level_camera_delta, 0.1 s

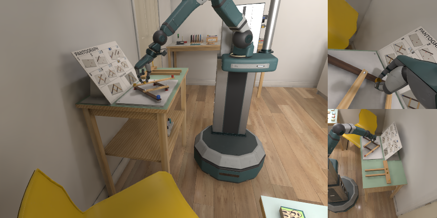R -129 294 932, 0 100 0, -95 0 -31, 5, tips 16 32 124, 16 59 126, 7 45 63. Base. Camera 1174, -3 46 89, 100 7 0

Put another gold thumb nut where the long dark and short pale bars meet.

R504507463500494500495t502512496i502489496m500500500 B500500500
